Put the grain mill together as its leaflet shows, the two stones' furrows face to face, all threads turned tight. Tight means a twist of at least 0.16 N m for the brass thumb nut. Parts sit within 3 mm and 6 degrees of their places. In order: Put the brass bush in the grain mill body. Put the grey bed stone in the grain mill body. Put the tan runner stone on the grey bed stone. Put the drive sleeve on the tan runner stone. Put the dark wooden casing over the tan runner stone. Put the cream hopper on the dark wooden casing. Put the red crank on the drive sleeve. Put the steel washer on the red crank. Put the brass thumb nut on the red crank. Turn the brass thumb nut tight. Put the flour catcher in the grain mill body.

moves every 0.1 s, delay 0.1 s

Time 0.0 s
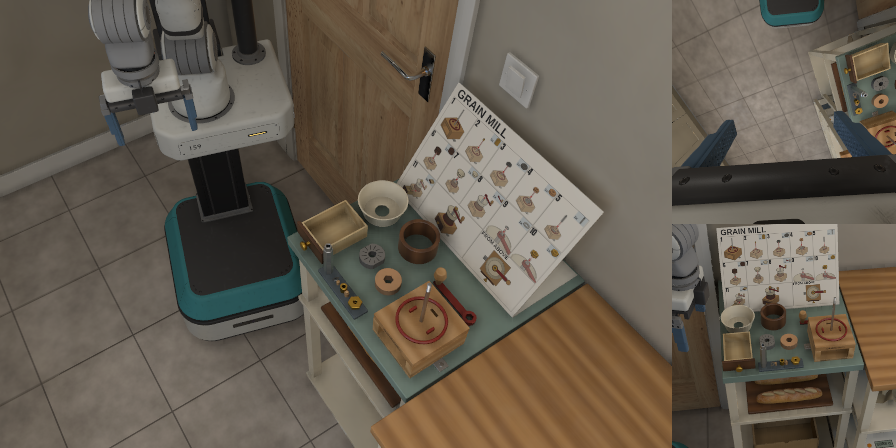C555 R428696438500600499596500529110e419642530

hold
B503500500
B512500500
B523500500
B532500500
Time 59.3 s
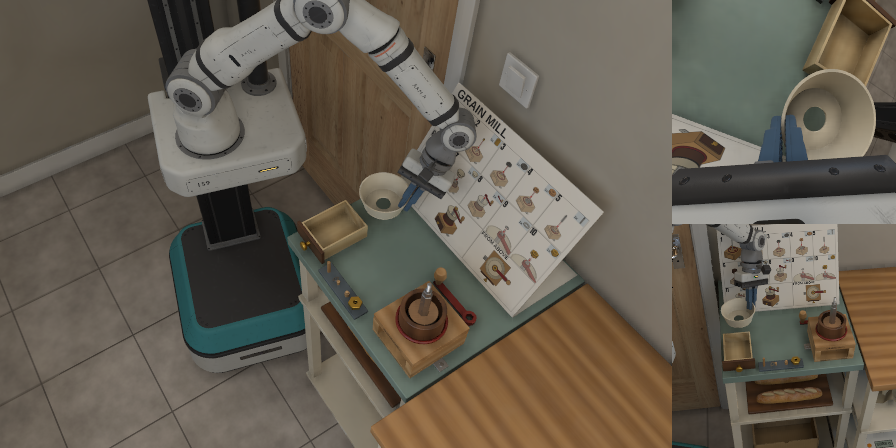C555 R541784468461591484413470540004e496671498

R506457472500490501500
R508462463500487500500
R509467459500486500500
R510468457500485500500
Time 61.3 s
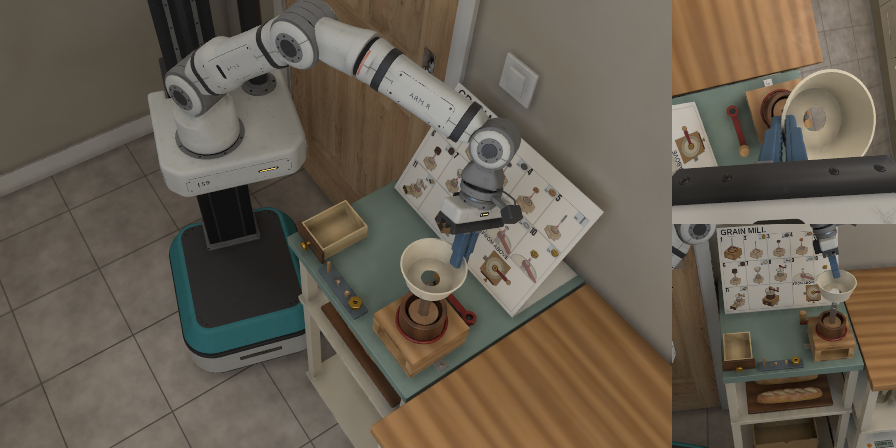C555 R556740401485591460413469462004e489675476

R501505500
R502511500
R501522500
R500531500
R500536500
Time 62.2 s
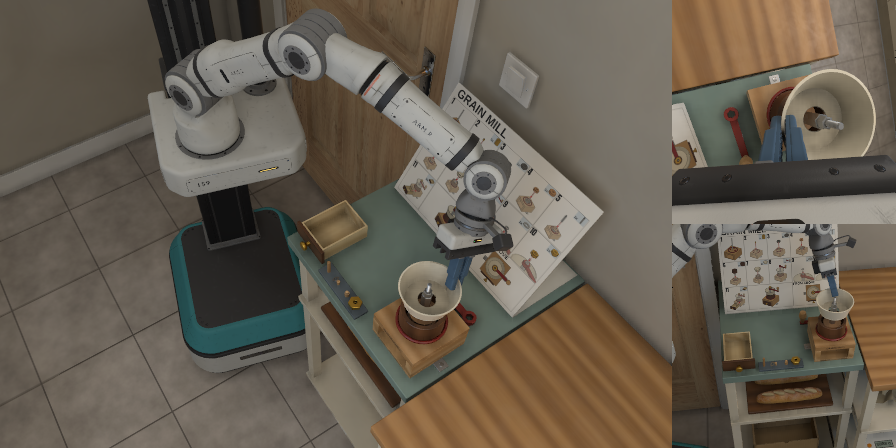C555 R557762401485591460413469463004e493681473

R499512500
R499509500
R500507500
R500504500
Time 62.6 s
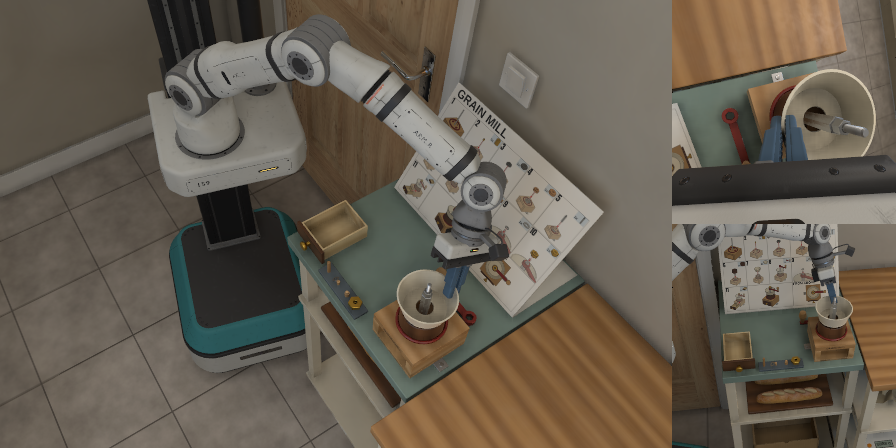C555 R557768401485591460413469463004e494682473

hold
hold
R500501500500500500536
hold
hold
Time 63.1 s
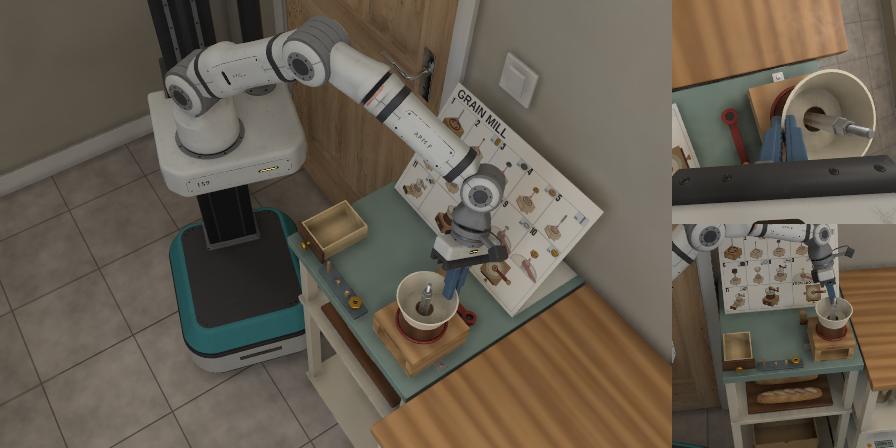C555 R557768401485590460413469463004e494682473

hold
hold
hold
hold
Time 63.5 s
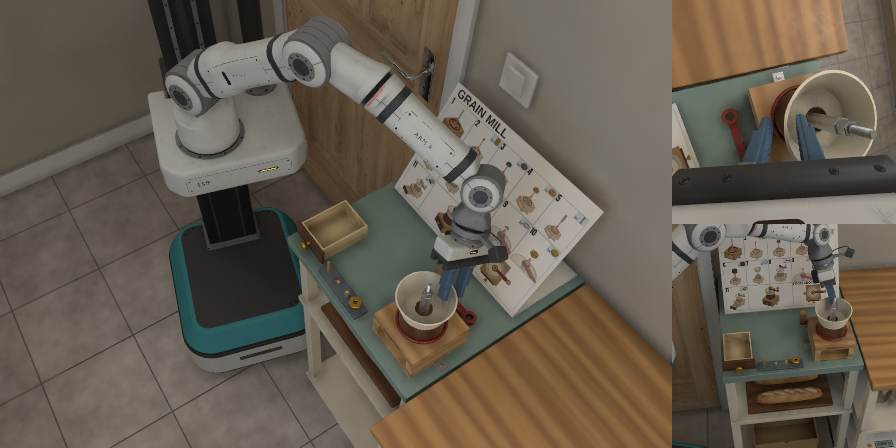C555 R557768401485590460413469463035e494682473

hold
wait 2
R500499501
R502495501
R504489502
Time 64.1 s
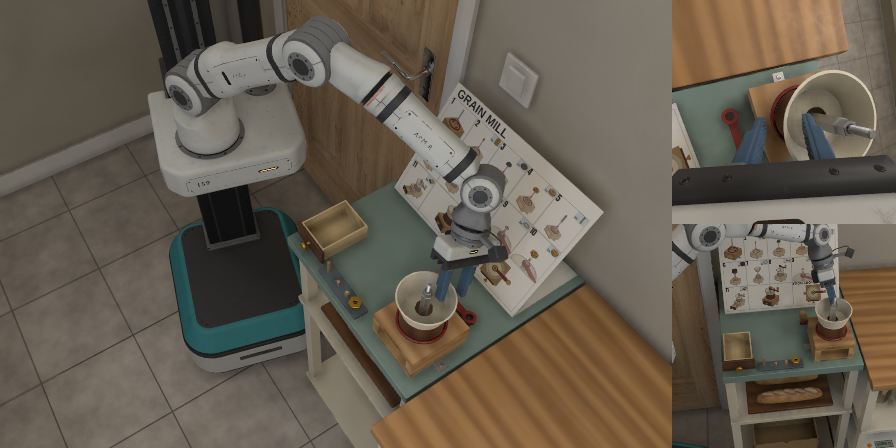C555 R557767401485590460413469463040e494682473

R507480503503500499500
R512475505507501497500
R521485508516503493500
R530501511524503490500
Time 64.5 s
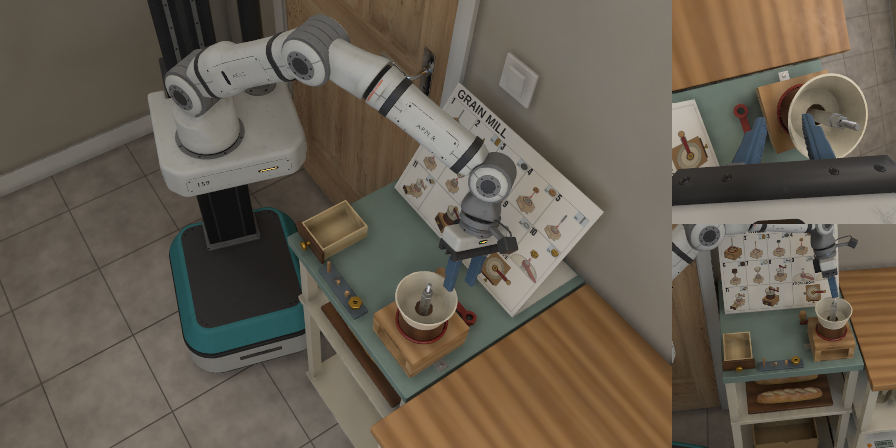C555 R563759404489595471410478461040e495684471

R529523509523502491500
R521539507518501493500
R512548506512501495500
R506550503506500497500
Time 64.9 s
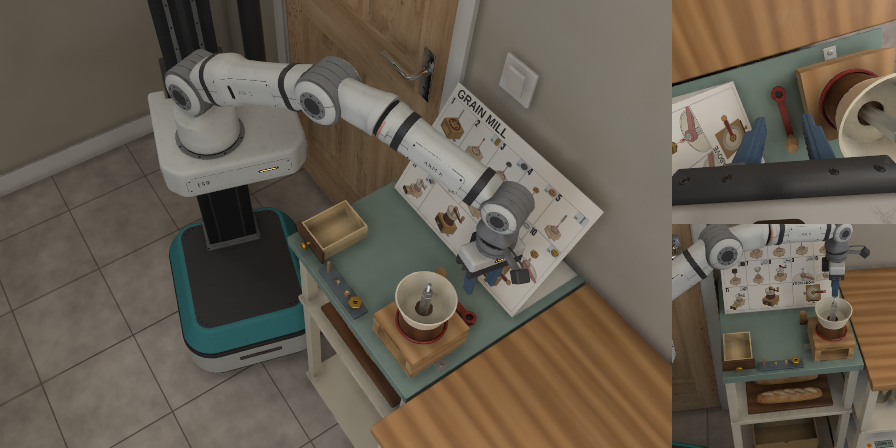C555 R572773407499600498408498460040e500700463

R502546501502500499500
R500539501
R499527501
R499517500
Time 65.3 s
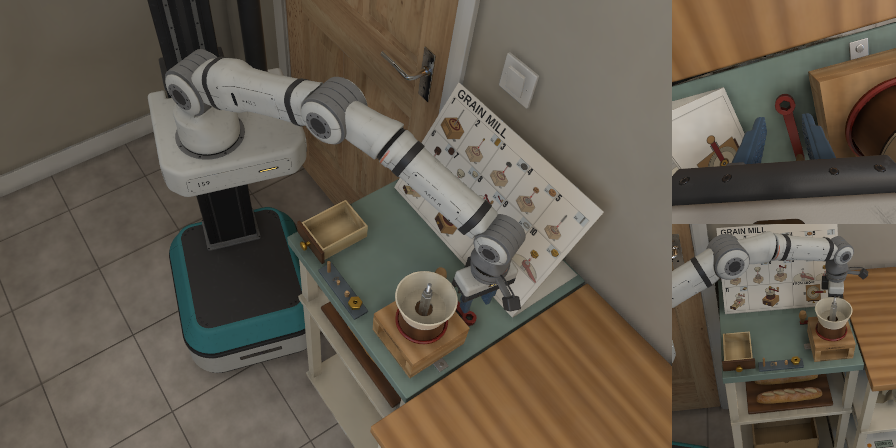C555 R573790407500600500408500460040e502707461

R500507500
hold
hold
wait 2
R500504500
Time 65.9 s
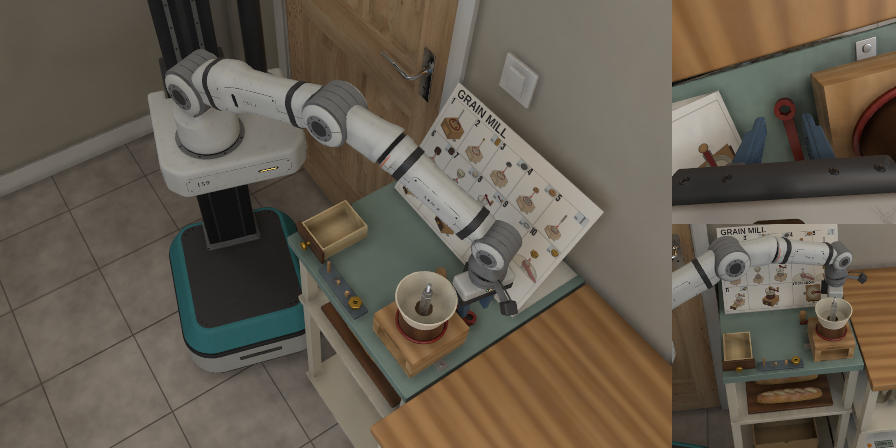C555 R573792407500600500408500460040e502708461

R499508500
R499513500
R499516500
R500517500
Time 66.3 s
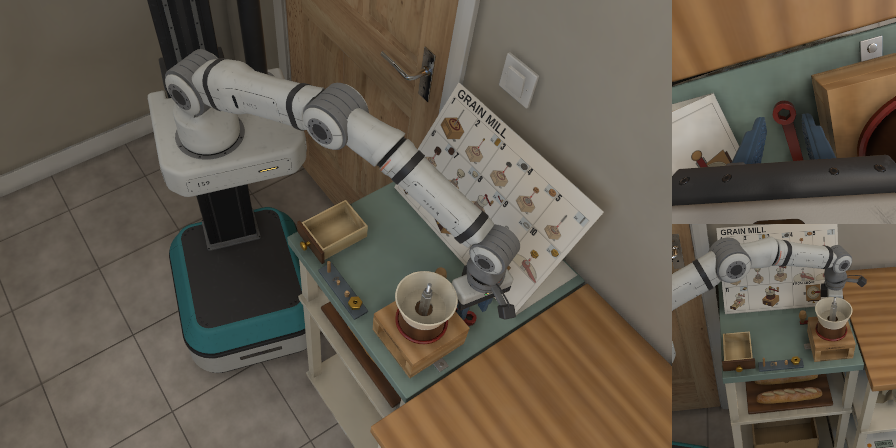C555 R573797407500600500408500460040e503710460

R500515500
R500512500
R500510500
R500505500
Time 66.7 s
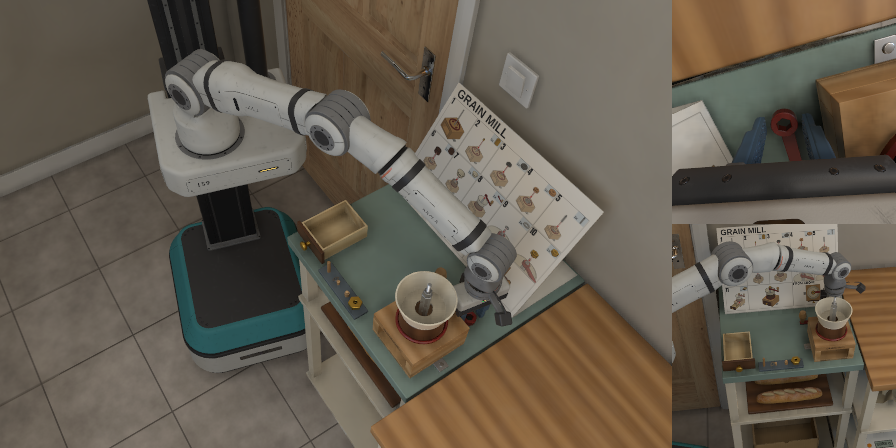C555 R573803407500600500408500460040e503713460

hold
hold
R500500500500499500460
hold
R500500500500500500500
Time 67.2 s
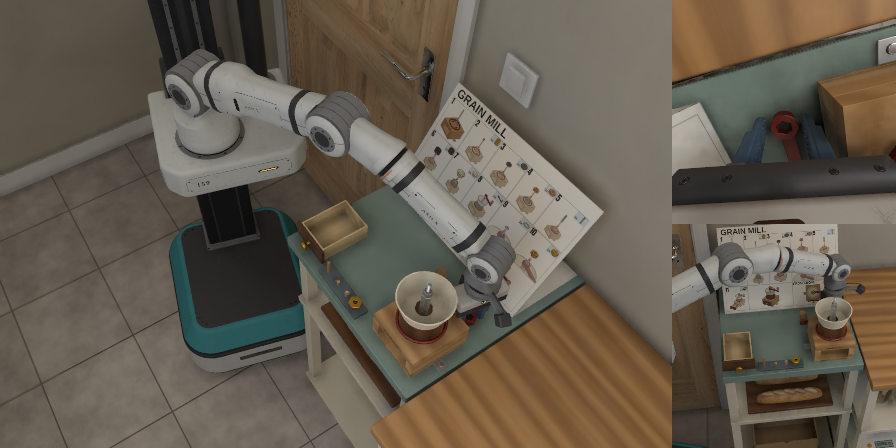C555 R573803407500600500409500459033e503713460

hold
R500499501
R500493501
R500485500
